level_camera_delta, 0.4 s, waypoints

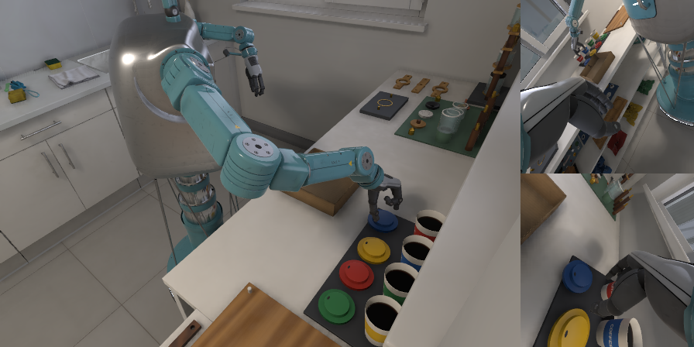R 292 649 610, 14 97 -22, 87 -1 49, 37, tips 15 11 125, 15 83 125, 6 44 74. L -64 580 1262, 0 100 0, -44 0 90, 29, tips 15 -25 124, 21 -69 125, 4 -69 125. Base. Camera 743, -5 63 78, 100 7 0

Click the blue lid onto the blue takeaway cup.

R514523539500507500510t500493500i500506500m500500500 L500500500500500500501t500500500i500500500m500500500 B500500500
